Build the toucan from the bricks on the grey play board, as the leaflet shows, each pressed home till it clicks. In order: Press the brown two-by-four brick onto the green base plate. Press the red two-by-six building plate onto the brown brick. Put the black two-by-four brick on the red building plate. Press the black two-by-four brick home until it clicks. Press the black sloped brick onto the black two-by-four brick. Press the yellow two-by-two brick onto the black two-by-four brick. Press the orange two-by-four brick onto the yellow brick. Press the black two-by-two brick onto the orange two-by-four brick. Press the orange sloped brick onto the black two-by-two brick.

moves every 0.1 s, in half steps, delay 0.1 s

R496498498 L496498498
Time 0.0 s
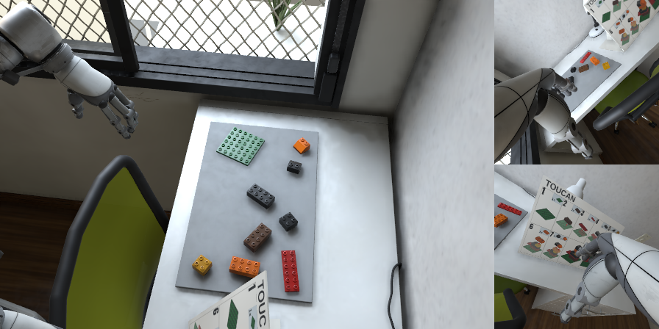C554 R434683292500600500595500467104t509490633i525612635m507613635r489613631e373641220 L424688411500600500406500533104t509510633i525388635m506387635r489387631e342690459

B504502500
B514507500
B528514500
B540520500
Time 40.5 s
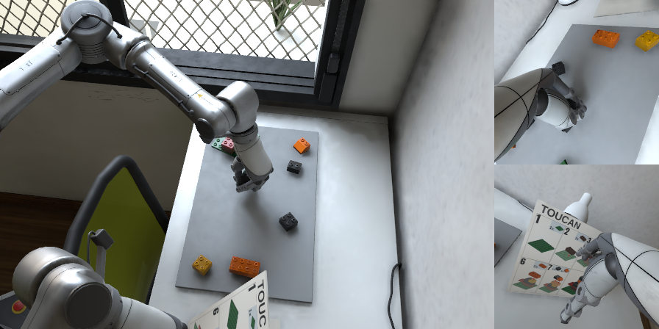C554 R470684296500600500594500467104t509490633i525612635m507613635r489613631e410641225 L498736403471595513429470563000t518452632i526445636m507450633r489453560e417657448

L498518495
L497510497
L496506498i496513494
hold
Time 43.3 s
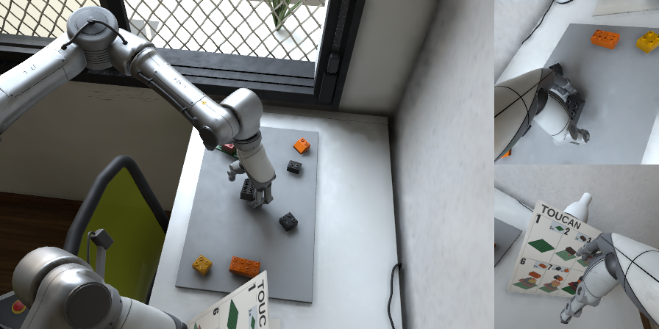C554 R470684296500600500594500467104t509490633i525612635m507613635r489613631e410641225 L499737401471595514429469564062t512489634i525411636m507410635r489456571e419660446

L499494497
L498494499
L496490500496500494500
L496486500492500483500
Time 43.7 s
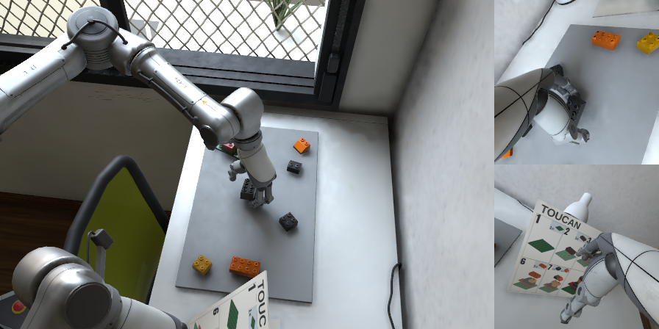C554 R470684296500600500594500467104t509490633i525612635m507613635r489613631e410641225 L500736400471595513429469564062t512488634i525411636m507410635r489456571e420660446

L493480501487500474500
L492474503484500467500
L492476503484500467500
L493482501486500472500
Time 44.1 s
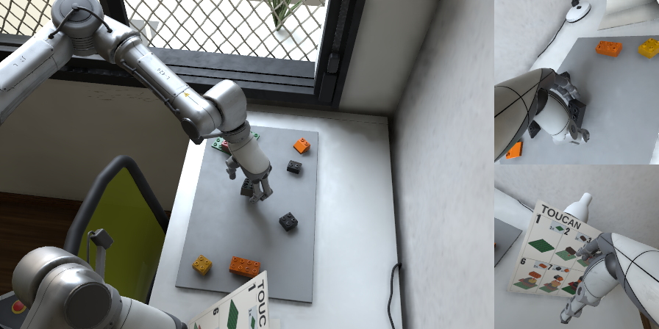C554 R470684297500600500595500467104t509490633i525612635m507613635r489613631e410641225 L500732401490599505425489566062t512488634i525411636m507410635r489456571e412655451

L494490499
L496494498496500494500
hold
hold
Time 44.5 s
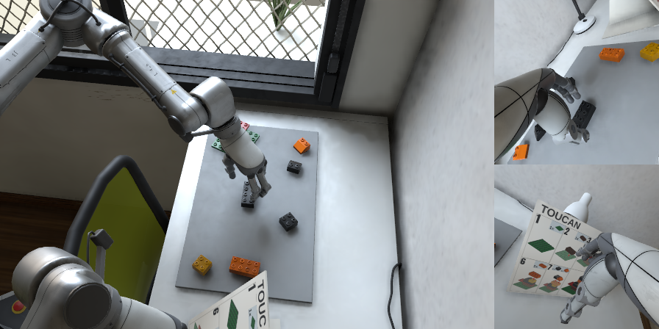C554 R470684296500600500594500467104t509490633i525612635m507613635r489613631e410642225 L500731400500600500425500566062t512488634i525411636m507410635r489456571e406651454

L504500502502470501500t500499500i500501500m500502500
L511500501502440501500t501495500i500505500m500505500
L513500495501424498500m500505500
L516502494501422498500t501495500i500505500m500505500
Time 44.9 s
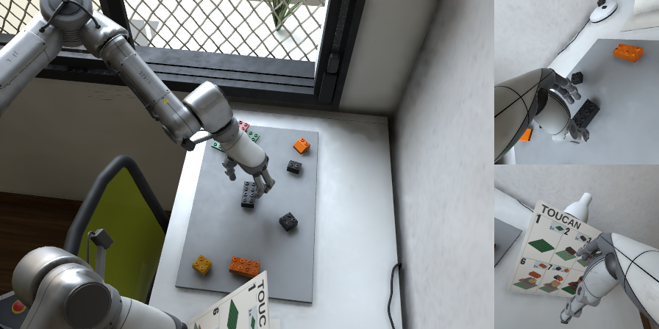C554 R470684297500600500595500467104t509490633i525612635m507613635r489613631e410642225 L501731401499600500410499543056t513486634i525413636m507413636r489456571e406652454

L511516496499444497500t501496500i500505500m500505500
L503530497t501496500i500505500m500505500
L498536499501494498500t501496500i500505500m500505500
L497528501t501496500i500505500m500505500
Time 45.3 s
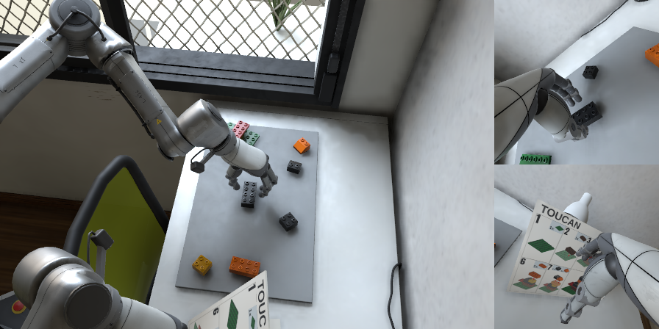C554 R470684296500600500594500467104t509490633i525612635m507613635r489613631e410642225 L503735400499600499401499513045t514480634i525420636m507419635r489456571e408658454

L498516499t501496500i500505500m500505500
Li500505500m500505500
Lt501497500i500506500m500505500
Lt501496500i500506500m500505500
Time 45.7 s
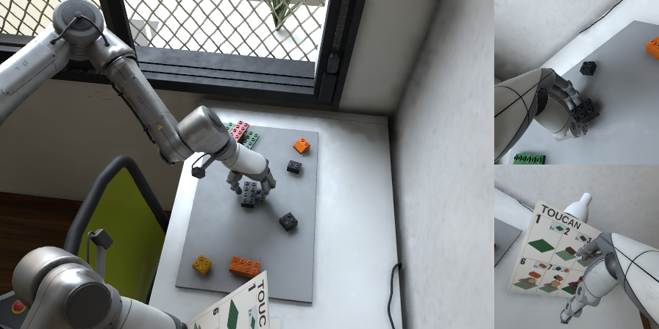C554 R470684297500600500595500467104t509490633i525612635m507613635r489613631e410642225 L504739400500600500401500512034t514476634i525426636m507425636r489456571e409660454

Li500506500m500505500
L496498500t500499500i500503500m500505500
L492486514500504500500t500497499i500503499m500502499
L488472532500510500500t501483496i499508497m500507497r500500498
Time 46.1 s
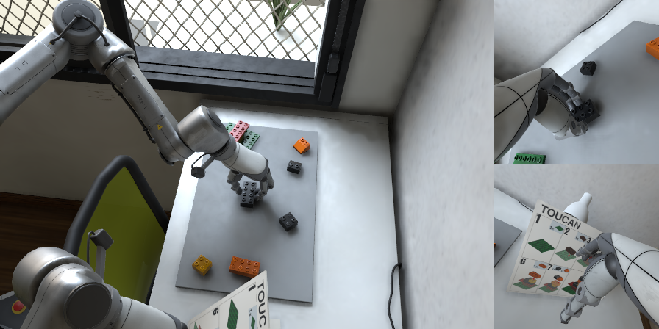C554 R470684296500600500594500467104t509490633i525612635m507613635r489613631e410642225 L503739400500600500401500513029t514475634i526430636m507430636r489456571e409660454

L480452563500518500500t503471491i498513495m500511494r500500497
L470438594500526500500t503467489i498515495m499514494r500500497
L465440616500530500500t503468489i498516495m499515494r500500497
L465454620500532500500t503468489r500500497
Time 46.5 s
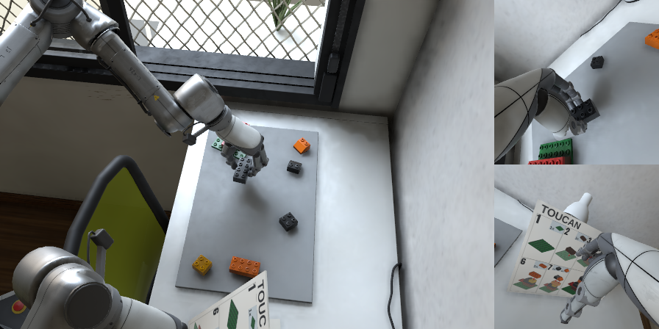C554 R470684297500600500595500467104t509490633i525612635m507613635r489613631e410642225 L499729416500600500404500527026t515473634i526431635m507430635r489456568e401648456

L469476611500530500500t503469490r500500497
L472496595500526500500t503469489r500500497
L480508563500518500500t503468489r500499497
L490510533500510500500t503468489r500499497
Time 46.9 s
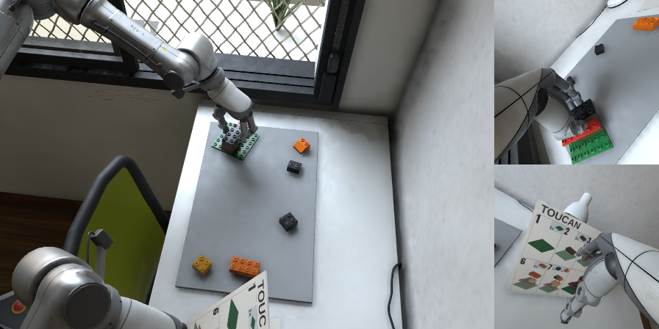C554 R470684297500600500594500467104t509490633i525612635m507613635r489613631e410642225 L493726438501600500411501546026t515473634i526431635m507430635r489456564e393637457

L495506511t503468489r500499497
Lt503468489r500499498
Lt503468489
Lt503468489r500498499
Lt503469489
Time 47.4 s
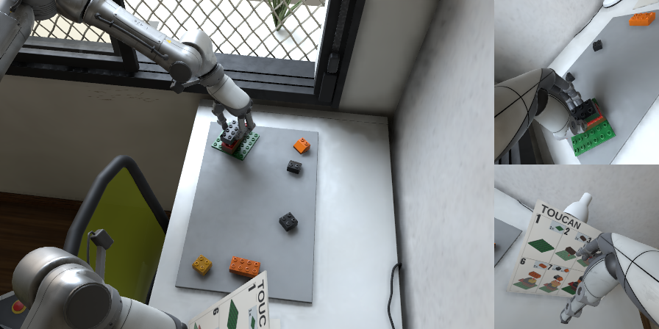C554 R470684296500600500594500467104t509490633i525612635m507613635r489613631e410642225 L493728440500600500412500548026t515473634i526431635m507430635r489454561e393637457

L498500499499498502500t503469489
L501504498497496503500t503468489
L501506498497496503500t503468489
L498506499t503469489
L497504501t503469489
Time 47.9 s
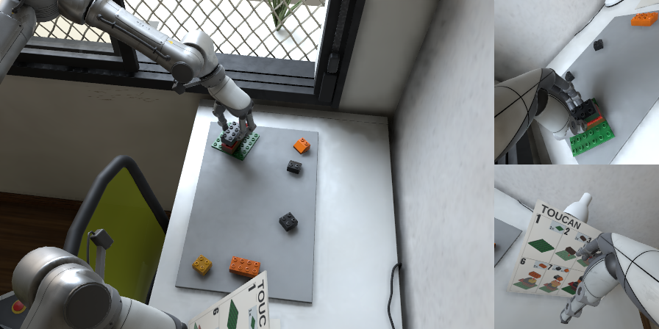C554 R470684297500600500594500467104t509490633i525612635m507613635r489613631e410642225 L493729440499600498411500546026t515473634i526431635m507430635r489453560e394639457

L499502502t503469489
L499504502t503468489
L496508498t503469489
L496512498t503469489
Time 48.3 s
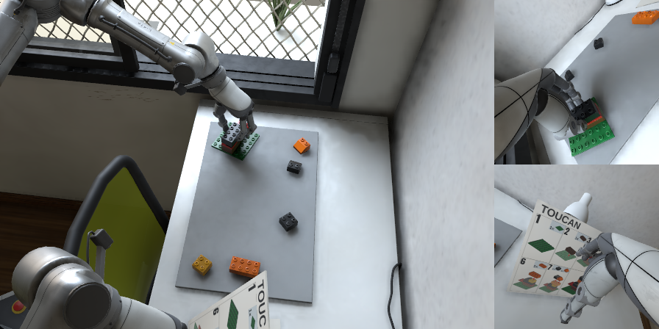C554 R470684296500600500595500467104t509490633i525612635m507613635r489613631e410642225 L493730440498600498411500546025t515472634i526431635m507430635r489453560e394639457

L496518498t503469489
L496518498t503469489
L496518498t503469489
Lt503469489
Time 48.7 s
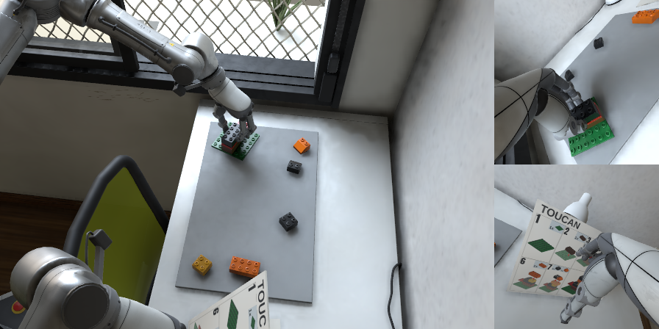C554 R470683296500600500594500467104t509490633i525612635m507613635r489613631e410642225 L493730440499600498411500546025t515472634i526431635m507431635r489453560e395640457

Lt503469489
Lt503469489
L496512498t503469489
L496504498t503469490
L496500498t503469489
L496498498t503469489
L496498494t503468489
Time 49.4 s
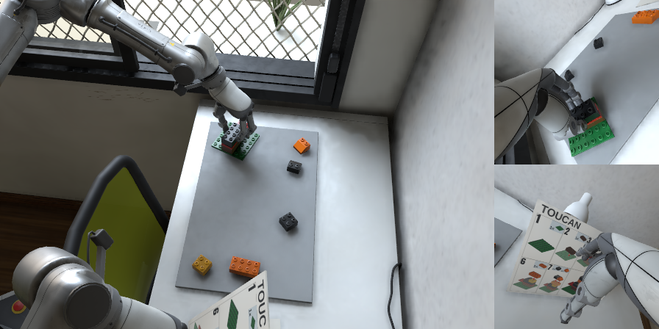C554 R470684297500600500594500467104t509490633i525612635m507613635r489613631e410642225 L493730440498600498411500546025t515473634i526431635m507431635r489453560e394640457

L496498485t503469489
L496498476t503469489
L496498470t503469489
L497498472t503469489
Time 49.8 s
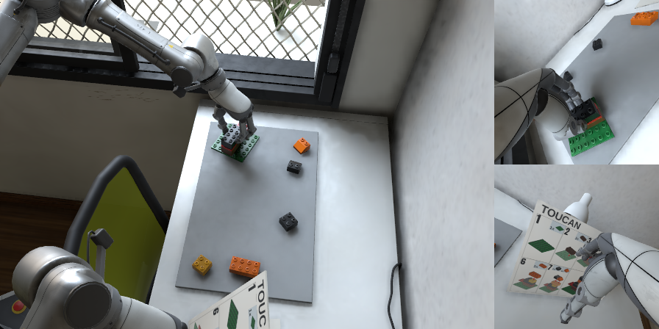C554 R470683297500600500595500467104t509490633i525612635m507613635r489613631e410642225 L493730438498600498411499546025t515473634i526431635m507431635r489453560e394639457

L497498479t503472491i497515495m499514494
L497498488t501487497i499507498m500506498
Lt500501500i501500500m501500500
Li501499500m500499500
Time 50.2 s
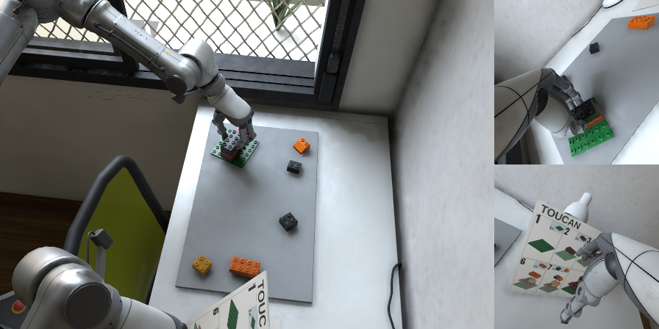C554 R470684296500600500594500467104t509490633i525612635m507613635r489613631e410642225 L493730434498600498411499546026t515473634i526431635m507430635r489453560e394639457

Li500499500
Lt500500499i499499500m499499500
Lt500501500i500498500m500498500
Lt499504500i500493500m500493500r500501502
Lt499507500i500490500m500491500r500502505
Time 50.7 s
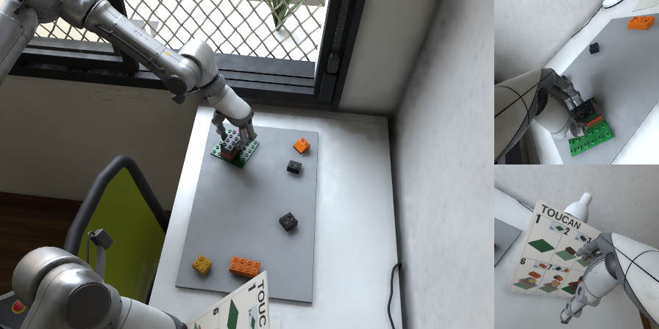C554 R470684297500600500594500467104t509490633i525612635m507613635r489613631e410642225 L493730434498600498411499546032t514476633i526428636m507428635r489453560e394639457

Lt499506500i499490500m500491500r500501506
Lt500503501r500501506
Lr500501505
Lr500502504
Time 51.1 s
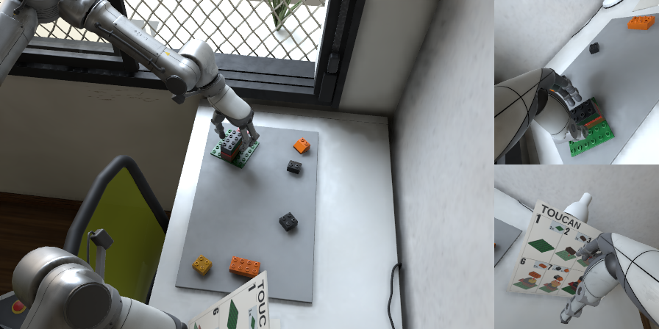C554 R470684297500600500594500467104t509490633i525612635m507613635r489613631e410642225 L493730434498600498411499546048t513482634i526417636m507418635r489455567e394639457

Lt500499500r500501503
hold
Lr500500501
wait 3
L498488499
L498472499
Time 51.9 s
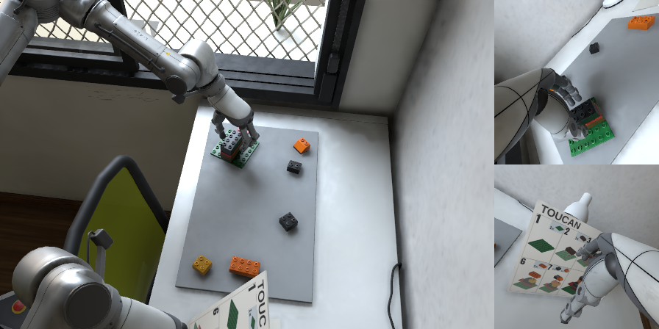C554 R470684297500600500594500467104t509490633i525612635m507613635r489613631e410642225 L493730434498600498411499546048t513481634i525417636m507417635r489456571e394639457

L496460498503500499500
L497458497505500498500
L497470497
hold
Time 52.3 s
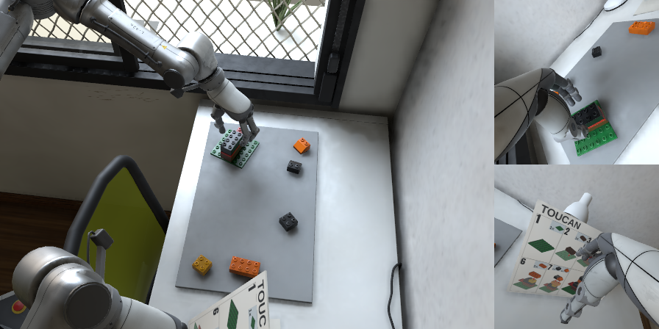C554 R470684297500600500594500467104t509490633i525612635m507613635r489613631e410642225 L493724434499600500411499546048t513481634i525417636m507417635r489456571e392636457

L498496499
hold
Lt500499500i500501500m500501500
L495496498501502498500t501495500i500505500m500505500
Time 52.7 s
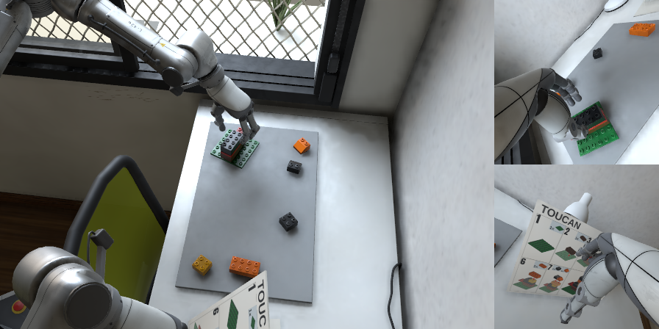C554 R470684297500600500594500467104t509490633i525612635m507613635r489613631e410642225 L493722434499600500411499546048t513481634i525417636m507417635r489456571e392636457

L490498498499506497500
L490500498499506497500t501495500i500505500m500505500
Lt501496500i500506500m500505500
L498500499t501496500m500505500
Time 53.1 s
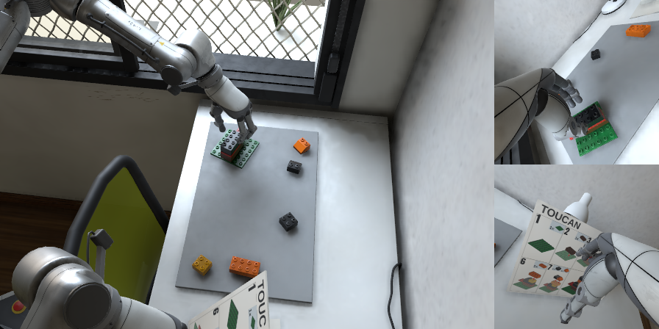C554 R470684296500600500595500467104t509490633i525612635m507613635r489613631e410642225 L492722434501600500413501549038t514476634i525422636m507422635r489456571e391635457

Lt501496500i500506500m500505500
Lt501496500i500506500m500505500
Lt501496500i500506500m500505500
Lt501496500i500506500m500505500
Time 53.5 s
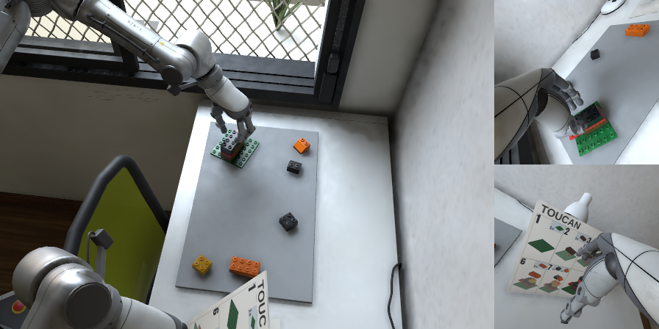C554 R470684297500600500594500467104t509490633i525612635m507613635r489613631e410642225 L492723434501600500413501549027t515472634i525429636m507429635r489456571e391635457

Lt501496500i500506500m500505500
Lt501496500i500506500m500505500
Lt501495500i500505500m500506500
Lt501495500
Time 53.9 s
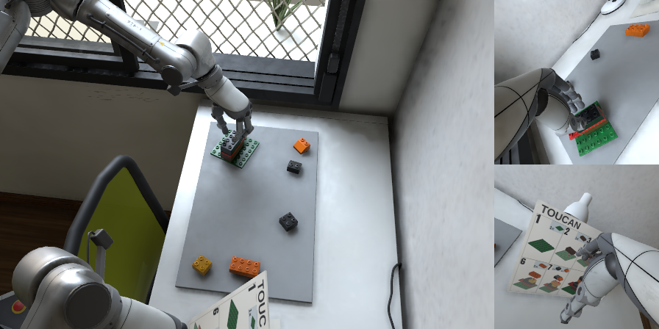C554 R470684297500600500594500467104t509490633i525612635m507613635r489613631e410642225 L492723434501600500413501549015t516467634i526437636m507435636r489456571e391635457

Lt501495500
Lt501495500
Lt500497499i500502499m500502499
L496504498t500499500i500499500m500500499
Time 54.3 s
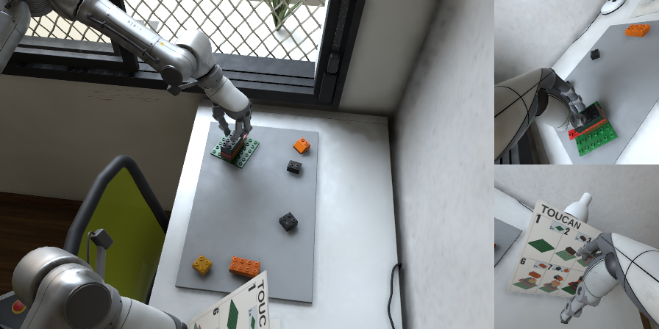C554 R470684297500600500594500467104t509490633i525612635m507613635r489613631e410642225 L492723434501600500413501549005t517461634i526440636m507439636r489456571e391635457

L496514498t500499500i500499500m500501500
L496520498i500499500m500499500
L498516499
L498514499
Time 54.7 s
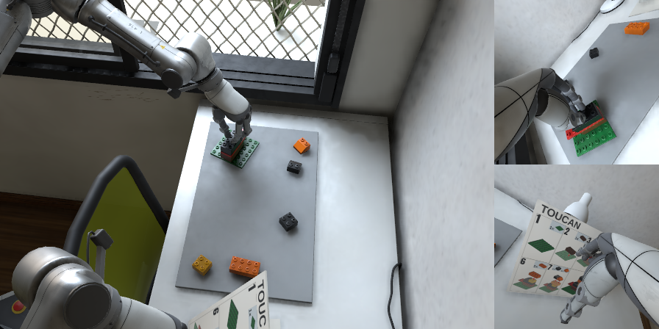C554 R470684296500600500594500467104t509490633i525612635m507613635r489613631e410642225 L492725434501600500413501549003t517459634i525440635m507440635r489456571e392636457

L497520501
L495526502
L495532502
L497532503m500500501
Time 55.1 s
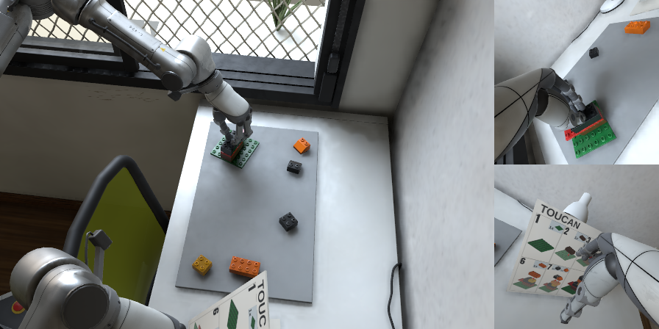C554 R470683296500600500594500467104t509490633i525612635m507613635r489613631e410642225 L492726433502600500413502549003t517459634i526440635m507439635r489456571e393637457

Lt500500501i500499501m500499501
Lt500495499i500499500m500501500
Lt501491497i500501500m500501499r500500497
Lt501493498i500499500m500500499
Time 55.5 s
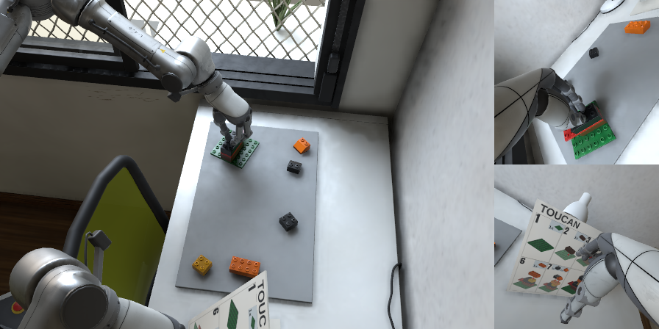C554 R469683296500600500594500467104t509490633i525612635m507613635r489613631e410642226 L492727433502600499413502549003t517461635i525442634m507441634r489456571e393638457

L496532505t501494498m500499500r500500497
L494534504t501492498i500500501m500500501r500500497
L494536504t501490497i499501500m500501500r500500497
L496540505t501488496i499501500m500502499r500500497
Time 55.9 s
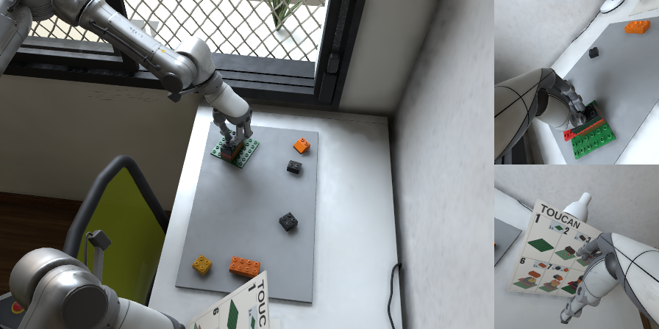C554 R469683296500600500594500467104t509490633i525612635m507613635r489613631e410642226 L492727433502600499413502549004t517461635i525442634m507441634r489456567e393638457

Lt501488496r500499497
Lt501488497m500501500r500499497
Lt501487496i500501500r500499497
Lt501486496m500501500
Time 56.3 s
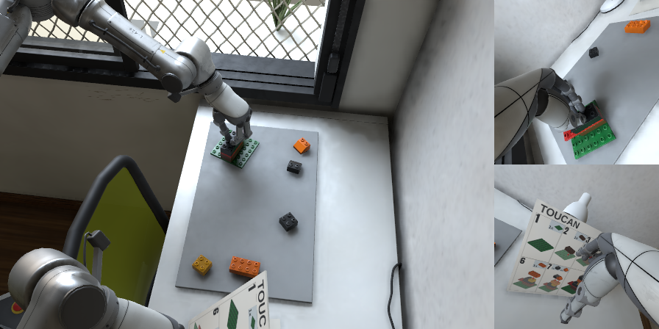C554 R469683296500600500594500467104t509490633i525612635m507613635r489613631e410642226 L492727433502600500413502549002t517461635i524443633m507443633r489455563e393638457

L494538504t501487496r500499498
L494524504t501487496
L494506504t501488496r499499499
L495494502t501488496
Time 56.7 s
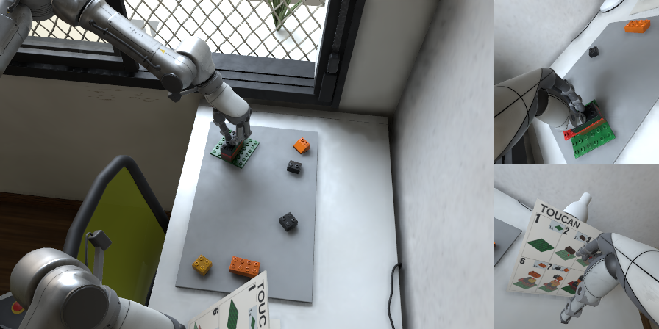C554 R470684296500600500594500467104t509490633i525612635m507613635r489613631e410642226 L492727433501600500413501549000t517460634i525443633m507444633r489454561e393638457

L497484501t501490497i500501501m500499500
L496478498t501492498i500500501r500499500
L495474498t500496499
L495476498t499501500i500498500m500497501r500500501
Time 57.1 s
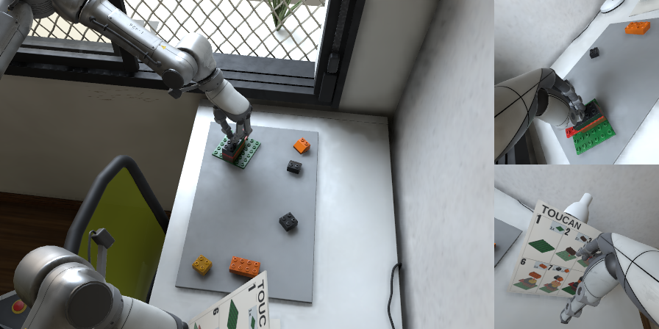C554 R470684297500600500595500467104t509490633i525612635m507613635r489613631e410642225 L492725434501600500413501549000t518453633i525442635m507443633r489453560e392636457

L498482499t497512501i501489501m500487502r500502505
L511492496t496523502i501484501m500481502r501504508
L528500491500498500500t496523501i500481501m500481501r501503508
L562512480500494500500r500501506
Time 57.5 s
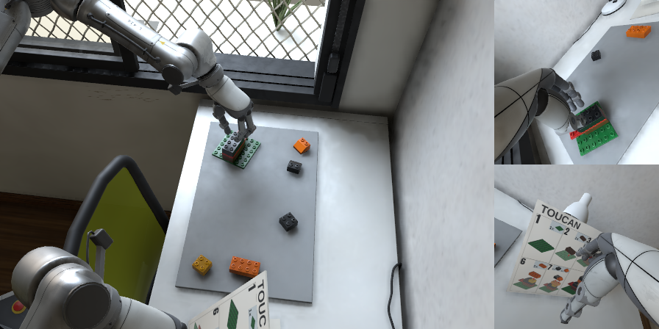C554 R470683296500600500594500467104t509490633i525612635m507613635r489613631e410642225 L494722433501600500413501549024t515469634i526429636m507428635r489456567e392635457

L595520471500490500500e581576486
L618524464500488500500e598590472
L628522460501488498500r500500501e610594456
L616526463503488499500e602584445
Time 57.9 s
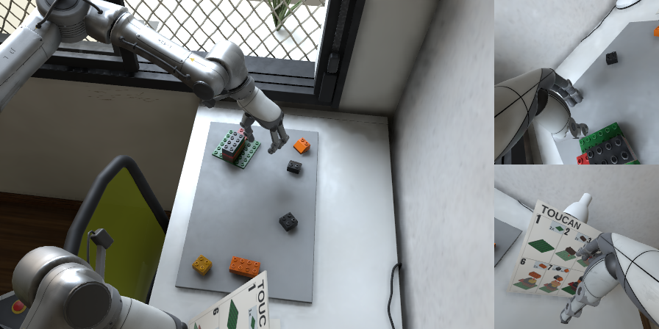C554 R470684297500600500595500467104t509490633i525612635m507613635r489613631e410641225 L514726427499600499409500543043t514479634i525420636m507420635r489457571e406649454

L598522468503490497500
L565518477502494496500
L534512487502496496500
L511506496
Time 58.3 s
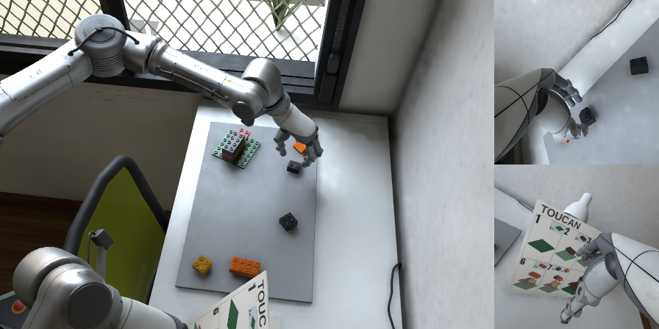C554 R470684296500600500594500467104t509490633i525612635m507613635r489613631e410641225 L532731422499600499407499537043t514479634i525420636m507420635r489457572e423663444

hold
hold
hold
L497516501
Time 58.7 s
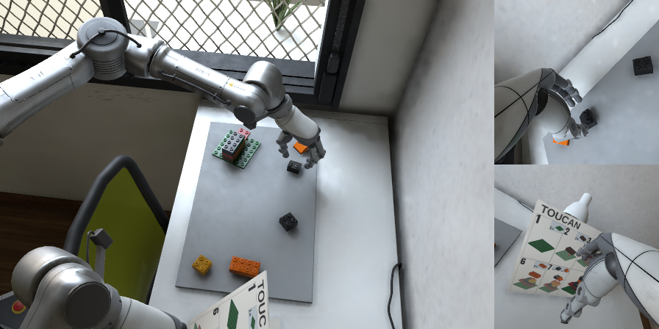C554 R470683297500600500594500467104t509490633i525612635m507613635r489613631e410641225 L533732421500600500407500537043t514479634i525420636m507420635r489457572e424664442

L495536502t500498500i500503500m500502500
L494538499t501495500i500506500m500505500
L496528498i500506500
L496512498t501496500i500506500m500505500
